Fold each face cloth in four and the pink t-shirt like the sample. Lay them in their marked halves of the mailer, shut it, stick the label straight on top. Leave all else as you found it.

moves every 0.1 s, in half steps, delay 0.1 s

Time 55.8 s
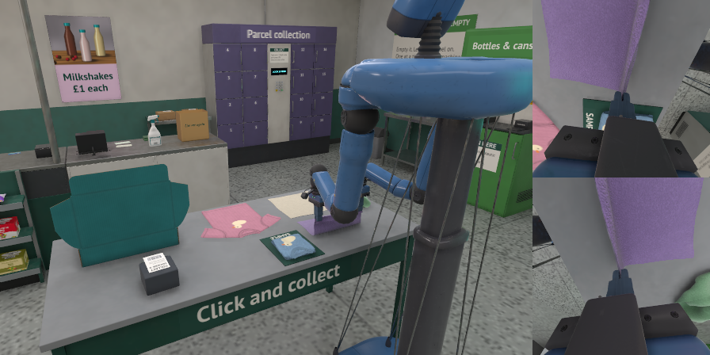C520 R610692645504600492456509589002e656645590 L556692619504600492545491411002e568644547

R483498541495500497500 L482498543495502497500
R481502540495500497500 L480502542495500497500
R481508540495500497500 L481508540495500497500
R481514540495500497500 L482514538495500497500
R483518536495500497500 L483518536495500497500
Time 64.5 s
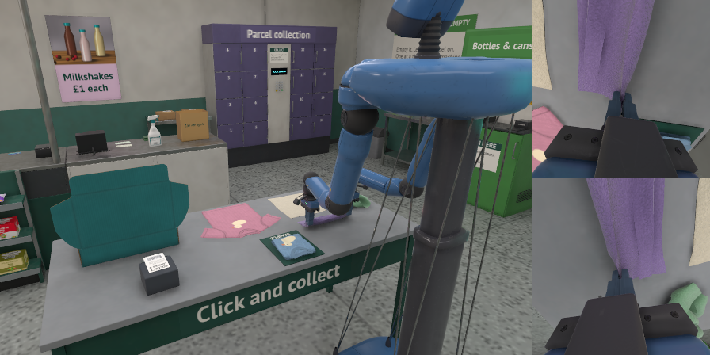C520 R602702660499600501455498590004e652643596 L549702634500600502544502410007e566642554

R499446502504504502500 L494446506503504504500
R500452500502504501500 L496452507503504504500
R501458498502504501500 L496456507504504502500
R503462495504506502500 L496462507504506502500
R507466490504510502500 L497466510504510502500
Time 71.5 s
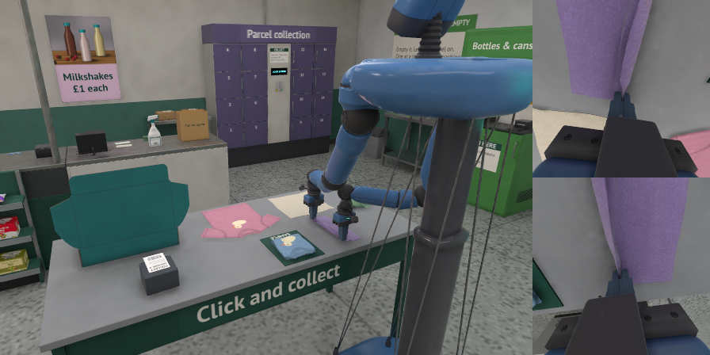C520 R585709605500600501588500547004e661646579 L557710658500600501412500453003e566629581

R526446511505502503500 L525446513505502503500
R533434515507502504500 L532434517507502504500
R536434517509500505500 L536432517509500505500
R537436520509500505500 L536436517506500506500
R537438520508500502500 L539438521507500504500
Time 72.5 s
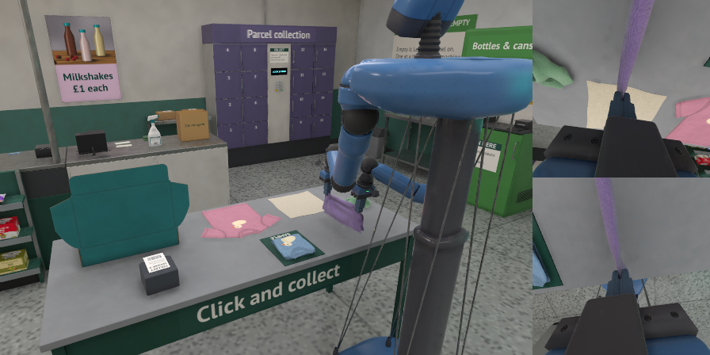C520 R605677616491599515588501547004e677646572 L577677669492599515412500453003e576629581

R550452524508500502500 L552452525509502505500
R550456526507500504500 L549456528507502504500
R542466522507502504500 L540464523505500503500
R532476517 L530476516505500503500
R516488508503500499500 L516488508
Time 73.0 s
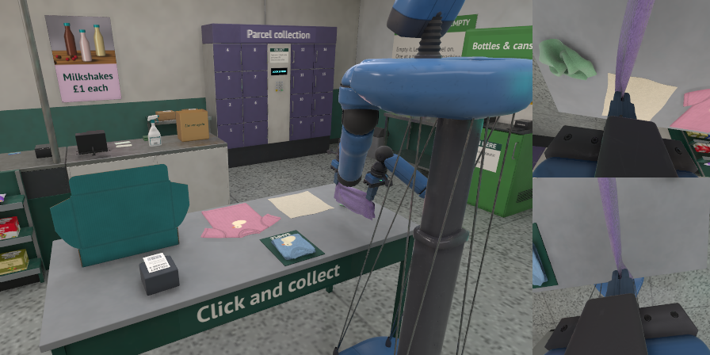C520 R617667622488597521588501547004e681645566 L589667675488597521412500453003e582625585

hold
hold
hold
hold
hold
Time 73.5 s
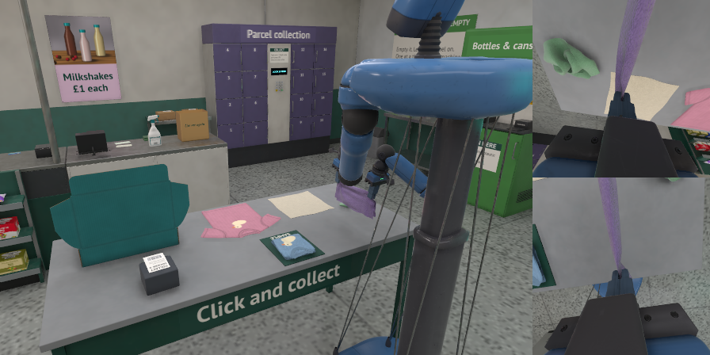C520 R618666623489597522588500547004e681645566 L590666675489597522412500453003e582624585

hold
hold
hold
hold
hold
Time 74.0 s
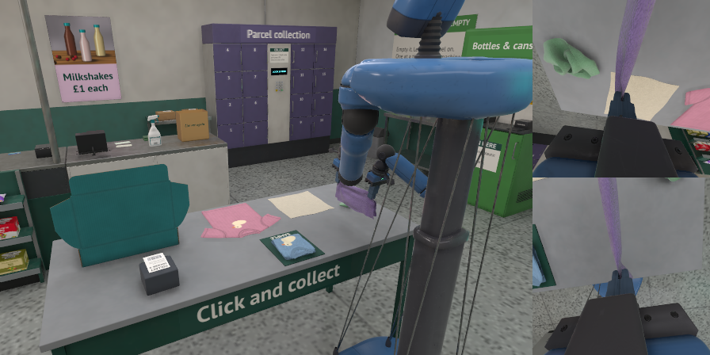C520 R618666623489597521588500547004e681645566 L590666675489597522412500453003e582624585

hold
hold
hold
hold
hold
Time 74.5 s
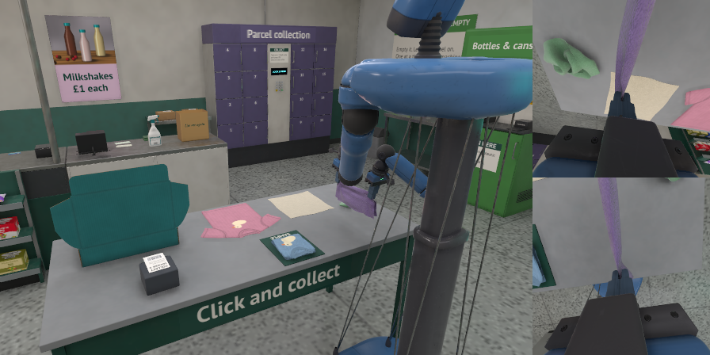C520 R618666623489597521588500547004e681645566 L590666675488597522412500453003e582624585

hold
hold
hold
hold
hold
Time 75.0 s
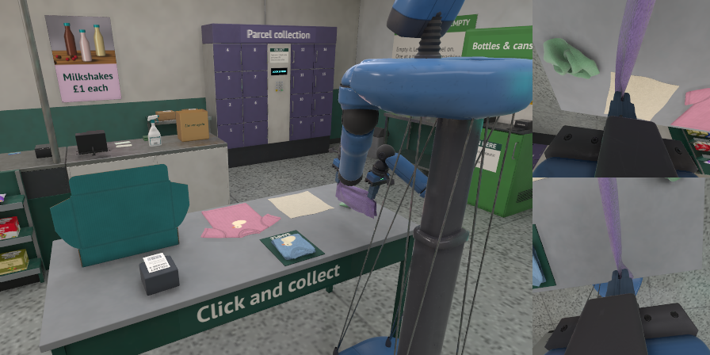C520 R618666623489597521588500547004e681645566 L590666675489597522412500453003e582624585

R500510500498500499500 L500512500498500499500
R498522499495500497500 L498524499495500497500
R495532497493500496500 L492532498493500496500
R489536494493502496500 L488534496493500496500
R487534491493502496500 L488534493493500496500
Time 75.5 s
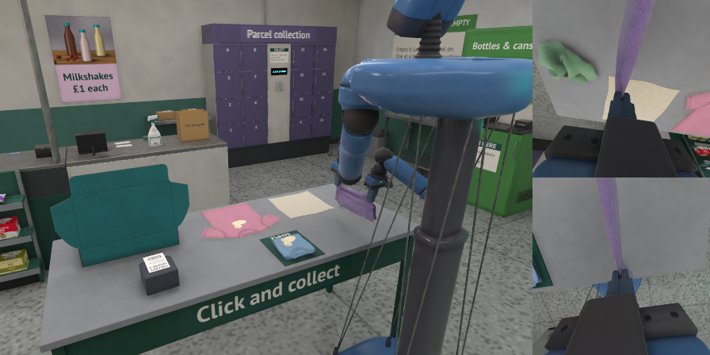C520 R616673622491598517588500547004e680645567 L588673675491598517412500453003e581624586

R483528489493500496500 L484528492495502497500
R480524487495500497500 L479524489496502498500
R475522487496500500500 L474522484496500498500
R472522485496500500500 L473522483496500498500
R471522482496500498500 L470524484496500498500
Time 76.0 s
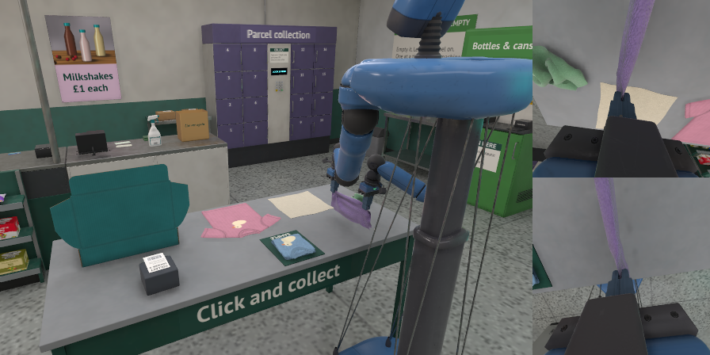C520 R611680619493599513588500547004e679645569 L583679672493599513412500453003e579625585

R471524482495500497500 L470524484495500497500
R470524484 L470524484495500497500
R470524484496500498500 L469526486496500498500
R470526484495500497500 L470526484496500498500
R468526483494500499500 L468526483496500498500
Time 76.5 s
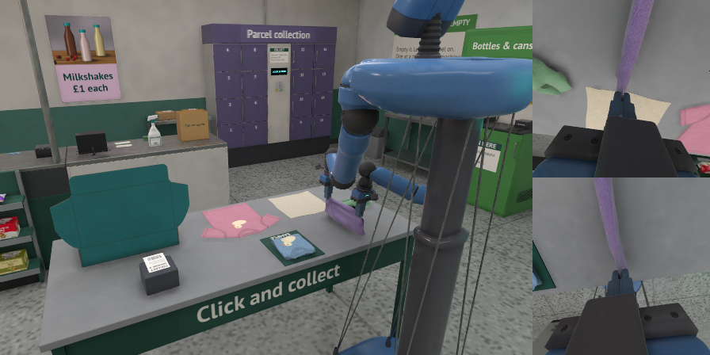C520 R602687614496600508588500547004e673646574 L574687667496600508412500453003e574628582

R469528481496500500500 L468528483496500498500
R470528484496500498500 L468530483496500498500
R470530484 L470530484496500498500
R468530483496500498500 L470530484
R469530481 L470530484498502499500
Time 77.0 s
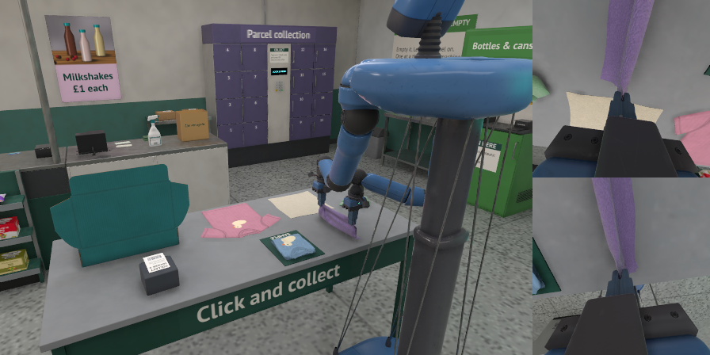C520 R594695610498600505588500547004e669646576 L566695663498600505412500453003e570629581

R471532482497502501500 L468532483498502499500
R470532484496502500500 L468532483496500498500
R470532484 L472532485
R472530485498500499500 L472530485498500499500
R473532483496500498500 L472532485498500499500
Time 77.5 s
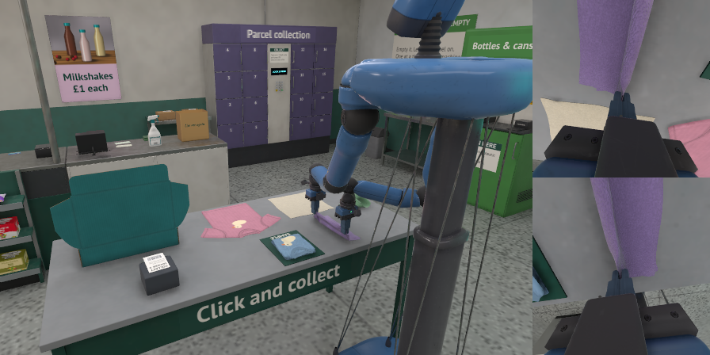C520 R586704606499600503588500547004e663646579 L558704658499600502412500453003e567630579

R474530484 L473530486498500499500
R479524489497500501500 L479524489497500501500
R484516492497500501500 L484518492497500501500
R494508494 L493508496
hold
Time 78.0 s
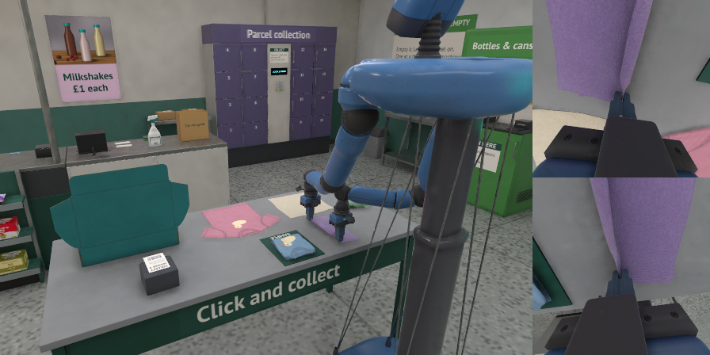C520 R580711603500600500588500547004e657646580 L552710655500600500412500453003e564629579

hold
R500500500
hold
R500500500500500500511 L500502500500500496512
R500498500 L500500500504500488500
R498498499500500500528 L496498498508500484528
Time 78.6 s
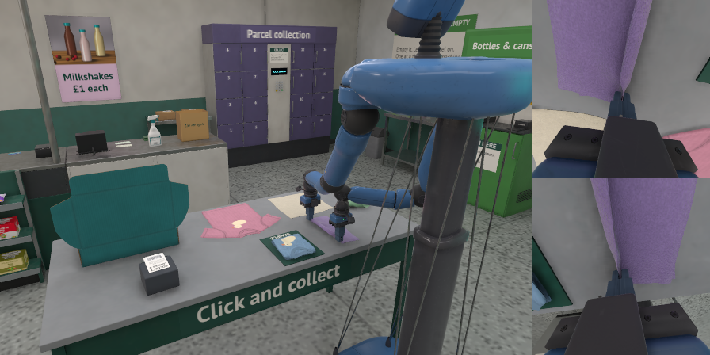C520 R580711603499600500588500547004e657646580 L552710655501600500412501453003e563629579

R493498496 L491496495513502480500
R486498493500500500540 L489494492512502477533
R482498491500500500530 L485492490513500475500
R482498491500500500521 L485494490511500479511
R482498491 L489496494507500488500
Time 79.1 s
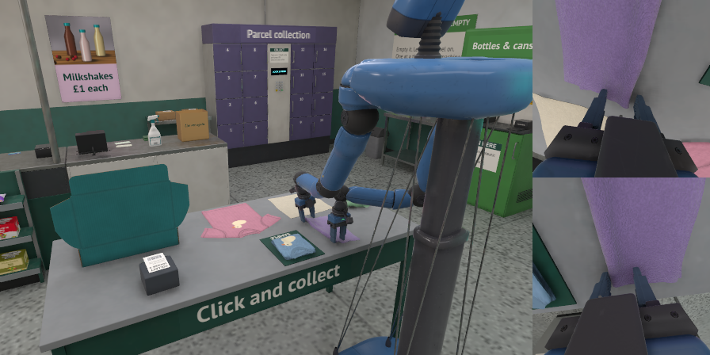C520 R577710601500600500588500547055e654646581 L549709653522597512415525455055e558633572

R486498493
L501500498
hold
L500498500500498500500
hold
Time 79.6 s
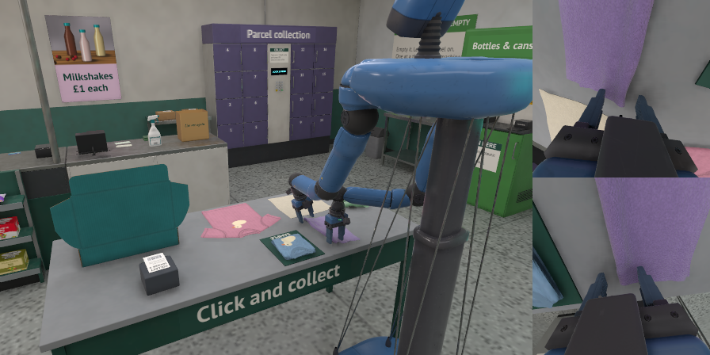C520 R574710600499600500588500547056e652645581 L548709653526596514415529455056e557634571

hold
hold
R505478503500492500503 L497490494496494503500
R510456507501484498504 L493478487493486505503
R514454512501476498500 L492470485490478506500
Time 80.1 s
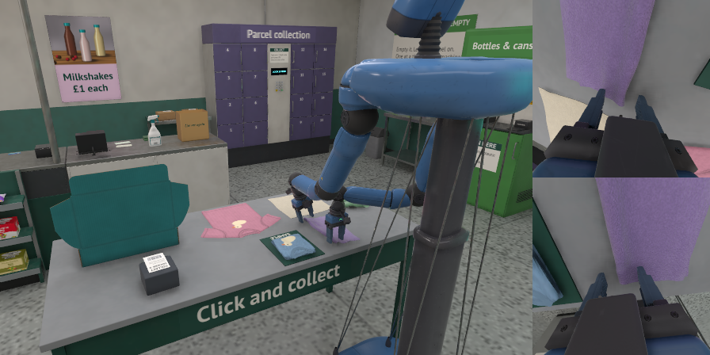C520 R575707600499600500586500551056e653645581 L547707652524596513417527451056e558635569

R516462517500470500500 L492466480489474508504
R517472520500470500500 L492470477489472508500
R517482520502470501500 L492476480490472506500
R516486522502468501500 L496484482492470502500
R517488523502468501500 L499486481496470500500
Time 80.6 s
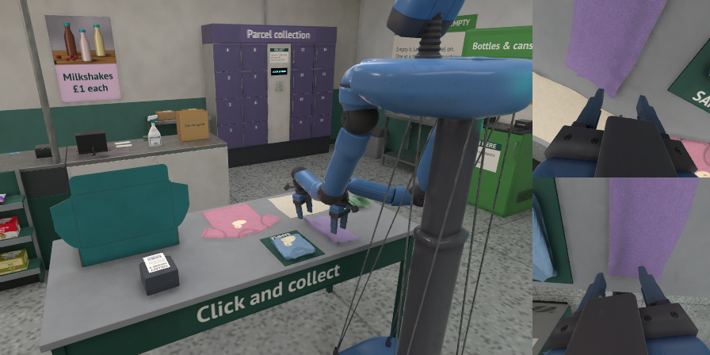C520 R579699605499600501569500573060e656646581 L545699647515598509431517429060e560637565

R518488525501470503500 L498488478496470500500
R518488525503470504500 L497488480496468500500
R516490525504470502500 L499490481496468500500
R516490526502470501500 L500490479497470501500
R516490529502470501500 L500490479497470501500
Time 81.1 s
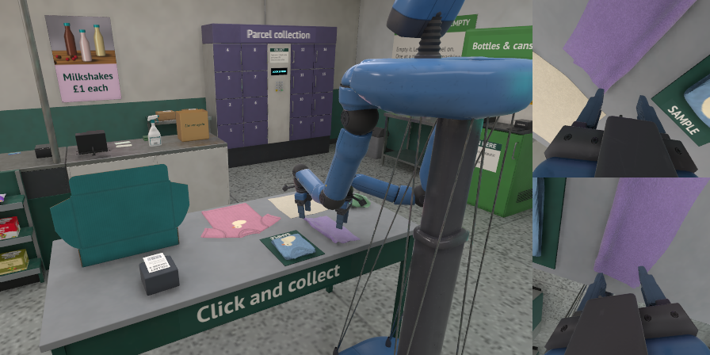C520 R584696612496600502547500588060e659646580 L545697642513599509453514413060e561639560

R516492529504468502500 L500492479496470498500
R516494529504468502500 L501492480496468498500
R516494529501470503500 L502494479497468501500
R515494531501470503500 L505494478497470501500
R514496533502470501500 L505494478496470500500
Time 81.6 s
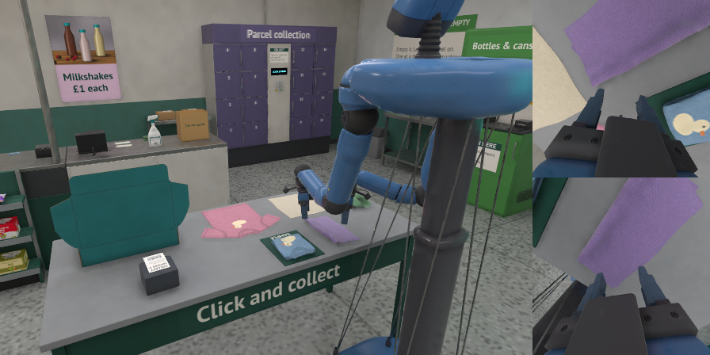C520 R588694620494600502519499598060e661646580 L545694636510599510481512402060e563642554

R514496533504470502500 L505494478496470500500
R514496533504468502500 L506496476497470501500
R513498532502468501500 L508496477498468499500
R512498533502470501500 L510496476496468498500
R511498535504470502500 L511498474496470500500
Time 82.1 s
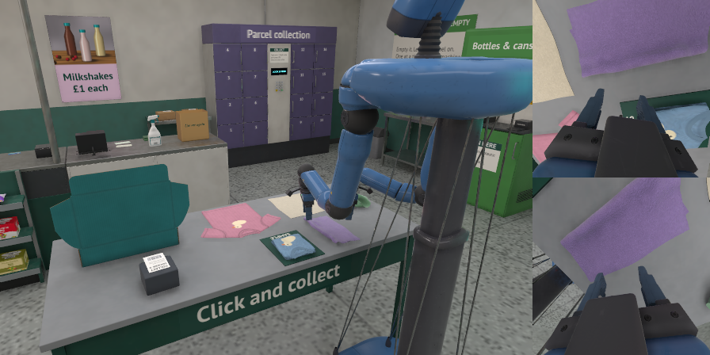C520 R592693630491600501486498599060e661646582 L547693629507599510514509401060e566644547

R511498535503470504500 L513500475496470500500
R507498538502468501500 L520500475496468498500
R504500539503470499500 L527500476499470497500
R503500533503476499500 L525500479499478497500
R500498525503484499500 L517500484498484499500
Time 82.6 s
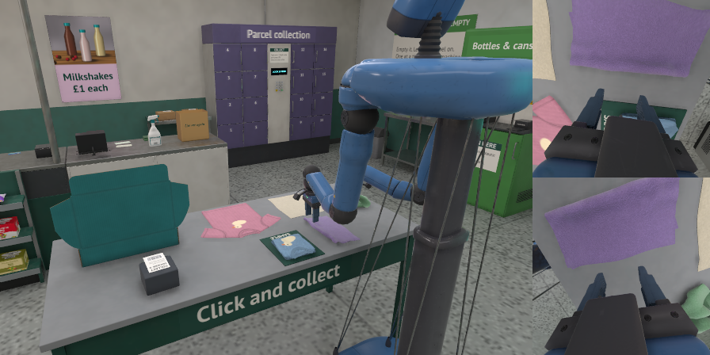C520 R594693640490599501458495591060e658646586 L552693622505599509542506409060e568646540

L508498493
R501500503500498500500 L504500497500498500500
R500500500
hold
hold
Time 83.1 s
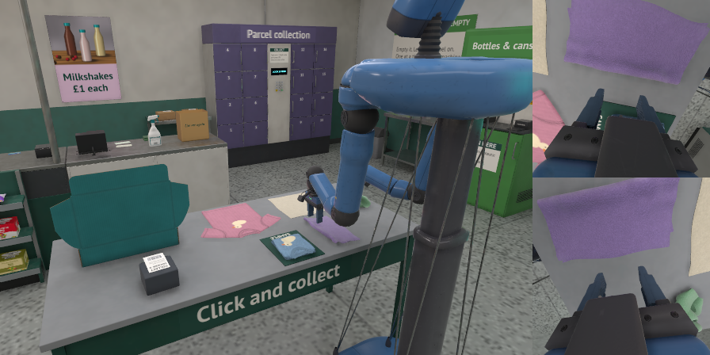C520 R594692643490599501453495588060e657645587 L554693621505599509547505412060e569646539

hold
hold
R498500499
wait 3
R496510495501502498500 L507510504497502501500
R491522491499504497503 L515522510497504501503
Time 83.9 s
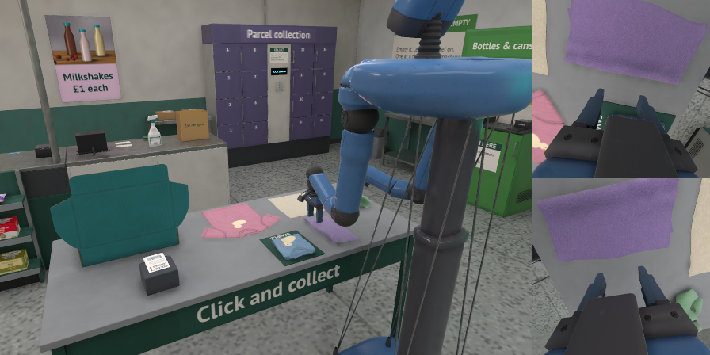C520 R594693642490600501454495588060e657645587 L554693621505600508547505412060e569646539

R487532486498506495500 L520532513495506502500
R482540486498508495504 L524538515495508502500
R483542484498508495500 L526542518495508502500
R483540484498508495500 L526542516494508503500
R486532488498506495500 L520530513496506503500
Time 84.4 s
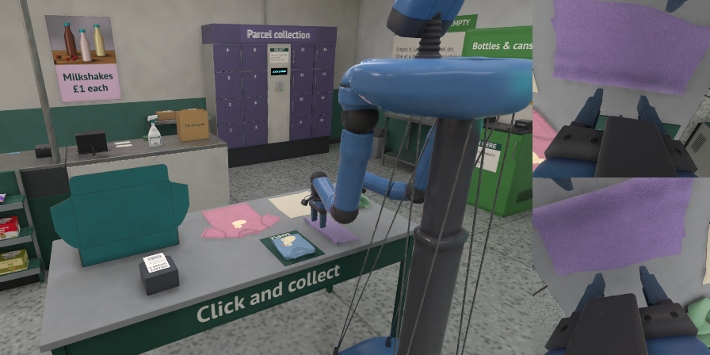C520 R590703638495600500459498591064e654645588 L560703625504600503541501409063e569645545

R490522493500504496500 L514522507497504501500
R494522494 L507522504499502502500
R499526497 L504526502
R500520500 L503522499499500502500
R500514500 L500514500
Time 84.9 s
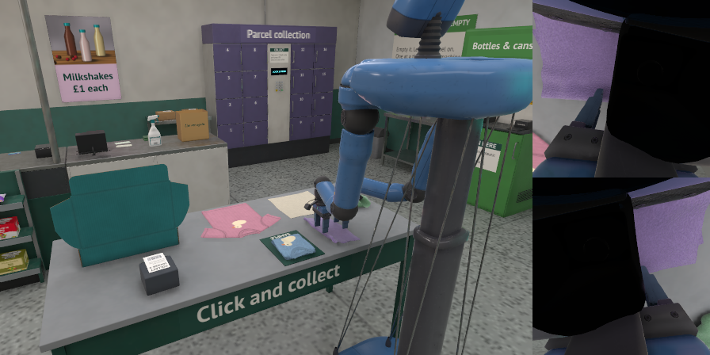C520 R588710637498600500462500592064e652645588 L563711627502600501538500408063e570644547

R500508500 L500508500
R500504500 L500504500
hold
hold
hold
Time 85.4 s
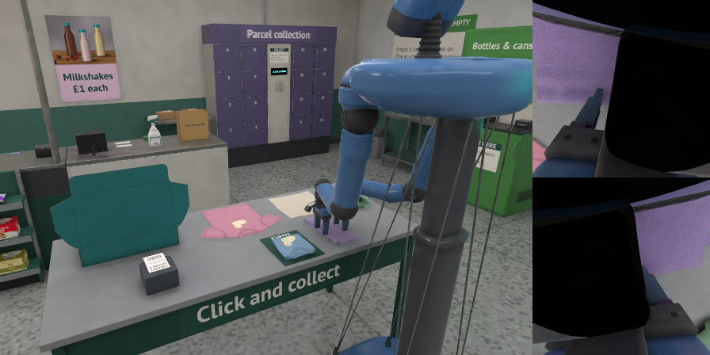C520 R588712637498600500462499592064e652645589 L563712627501600501538500408063e570644547

R500502500501500498490 L500502500500500500490
R500502500501500498490 L500502500500500500490
R500500500500500500490 L500502500500500500490
L500502500500500500496
L500502500500500500503
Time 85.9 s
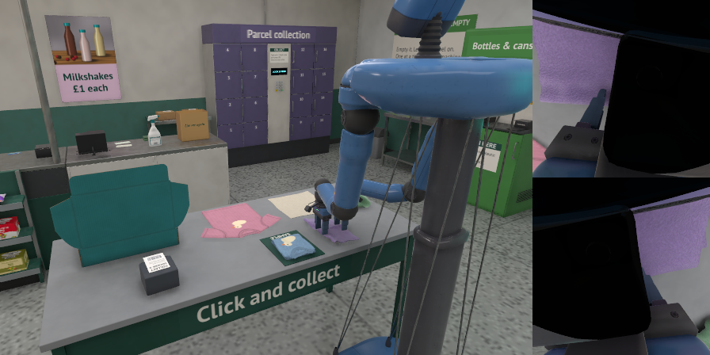C520 R588712637498600500462500592054e652645589 L563712627501600501538500408053e570644547

R500502500500500500493 L499502497498500499494
hold
L500502500500500500500
hold
hold
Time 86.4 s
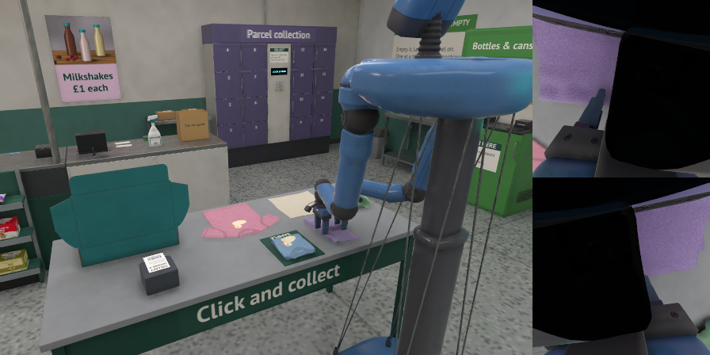C520 R588712637498600500462500592047e652645589 L563712627501600501538500408049e570644547

hold
R500500500500500500492 L500502500500500500490
L500502500500500500490
L499502497500500500503
hold
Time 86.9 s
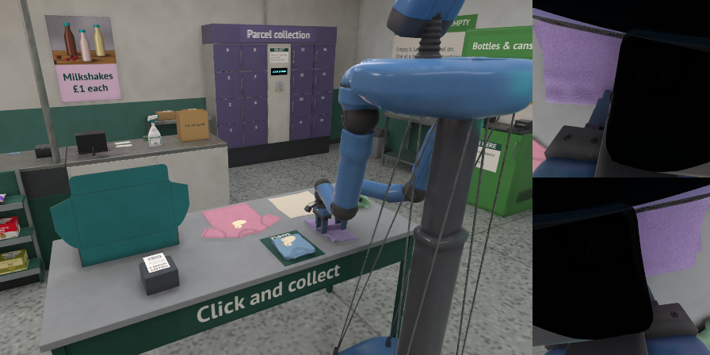C520 R588712637498600500462500592039e652645589 L563712627501600501538500408037e570644547

hold
R500502500500500500491 L500502500498500499493
L500502500498500499490
L500502500500500500490
hold
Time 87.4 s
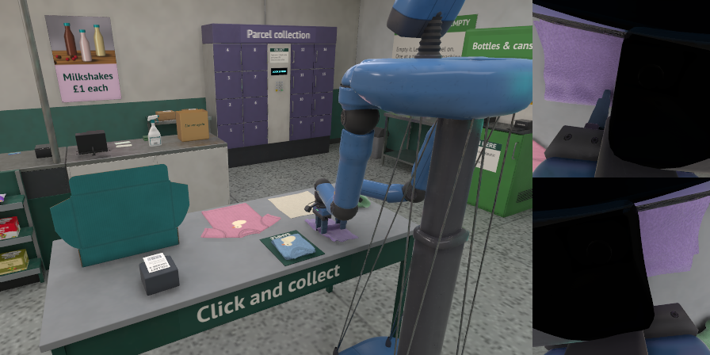C520 R588712637498600499462500592030e652645589 L563712627502600501538500408029e570644547

hold
hold
R499500502500500500493 L500502500500500500492
hold
R500502500500500500493
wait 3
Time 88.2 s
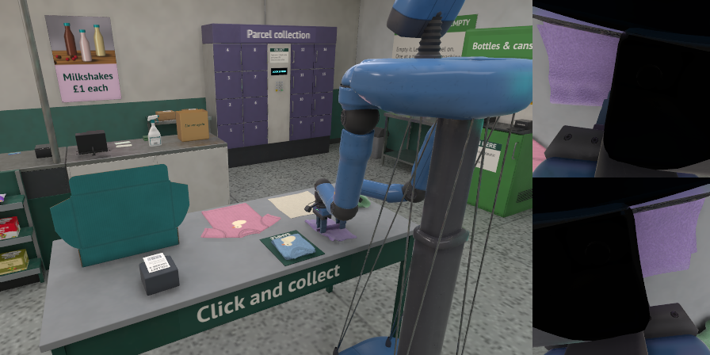C520 R588712637498600499462500592023e652645589 L563712627501600501538500408022e570644547

R500500500500500500490 L499502497500500500492
R500500500500500500490
R500502500500500500503 L500502500
hold
R500500500500500500492 L500502500498500499493
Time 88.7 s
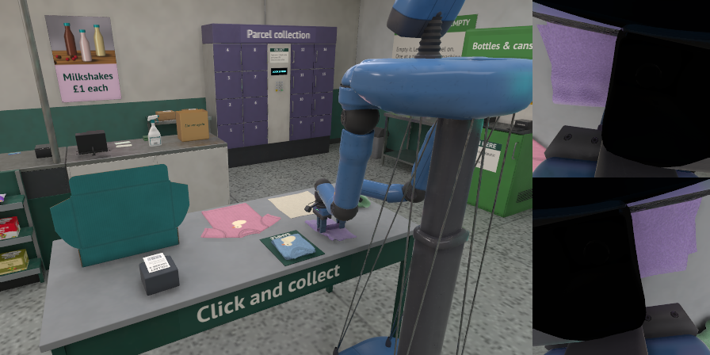C520 R588712637498600499462500592016e652645589 L563712627501600501538500408014e570644547

R500500500500500500492 L500502500500500500493
R499502502500500500492 L498504499500500500495
L498504499500500500495
R502500501500500500495 L500504500500500500495
hold
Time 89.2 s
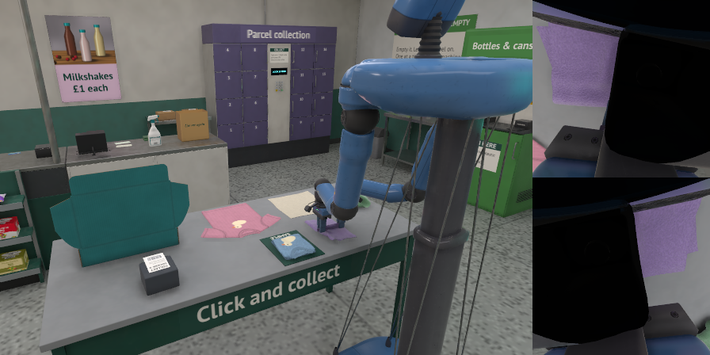C520 R588712637498600499462500592006e652645589 L563712627502600501538500408011e570644547

R499502502
hold
hold
hold
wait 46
R500486500 L498486499
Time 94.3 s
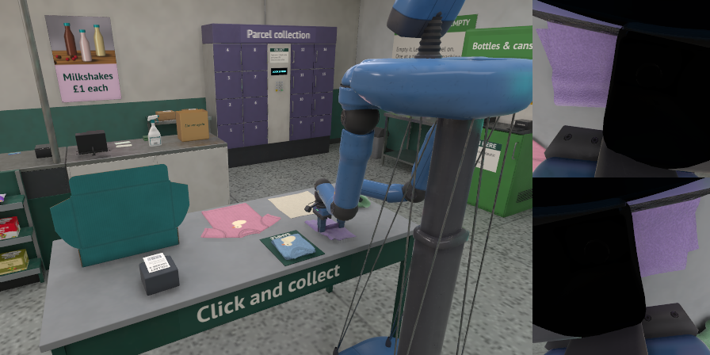C520 R588712637498600499462500592003e652645589 L563712627502600501538500408004e570644547

R500468500 L498468499
R499452502 L500454500500498500500
R500444500503498499500 L501444498502498501500
R500442500503496499500 L501440498502498501500
R500444500502496501500 L501442498502496501500
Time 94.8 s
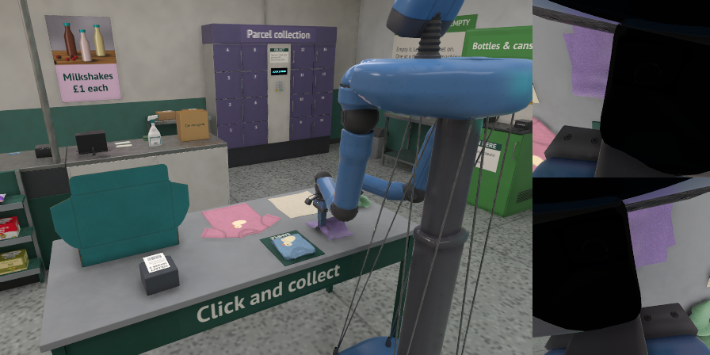C520 R588699637498600501460498592003e653645588 L563699626501600502539501408004e570644546

R500444500504496502500 L502444496504496502500
R502446496504496502500 L504446493504496502500
R504448493505496503500 L507448490505496503500
R507448490507496504500 L509448487507496504500
R509448487509494505500 L511450483509494505500
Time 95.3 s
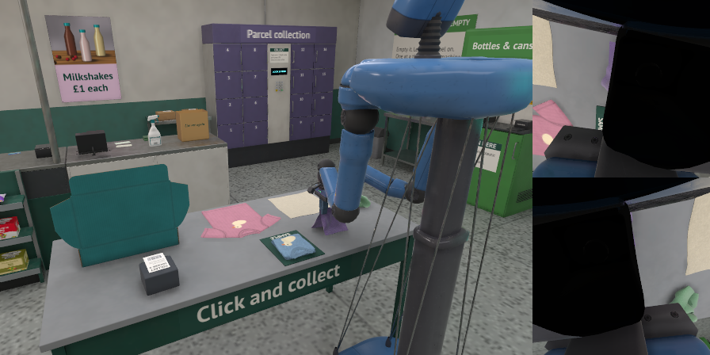C520 R589684636495600505457493590003e654645587 L564684624499600507543507410004e570645543

R509452487509494505500 L512452481509494505500
R508462489508496502500 L509462482507496504500
R505474491506496501500 L507474488505496503500
R502486496504498502500 L503488495
hold
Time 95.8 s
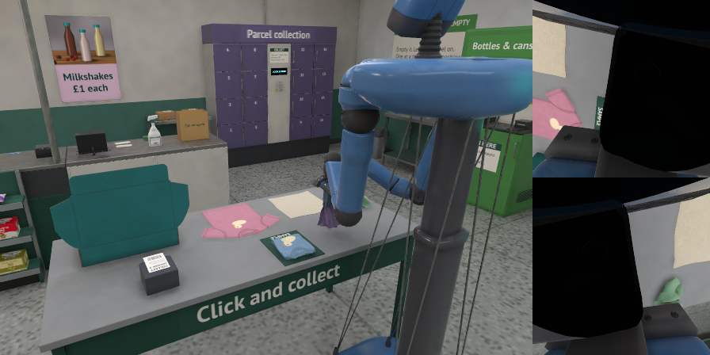C520 R591675633492599512454486588003e657646584 L566675620495599513546514412004e571646538

hold
L500500500
hold
R501500498
hold
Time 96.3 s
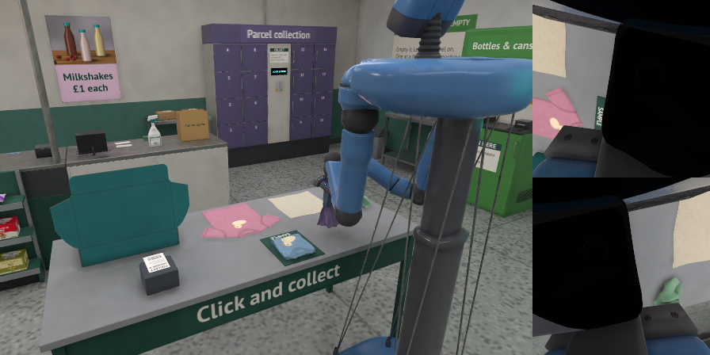C520 R591675633492599512454486588003e657646584 L566675621495599513546513412004e571646538

hold
R500496500 L500496500
R500484500e500484500 L500482500e501484498
R500466500e500466500 L500466500e501466498
R500456500e499458502 L500456500e501458498
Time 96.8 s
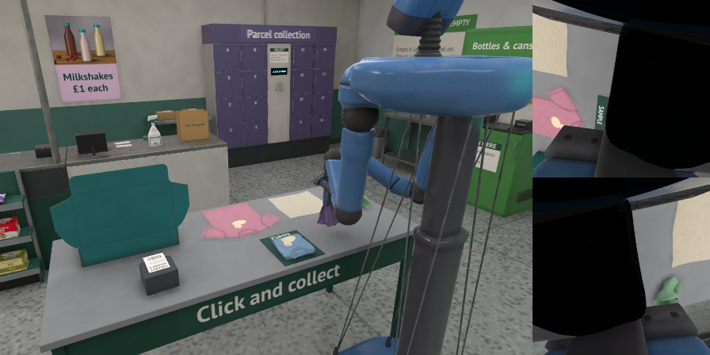C520 R591672633492599512454486588003e657645584 L566672621495599513546514412004e571645539

R501452498e497458501 L501454498e500460500
R501456498e499460502 L501456498e500460500
R500466500e501460498 L500466500e500460496
R500484500e503474499 L500484500e500474496
hold
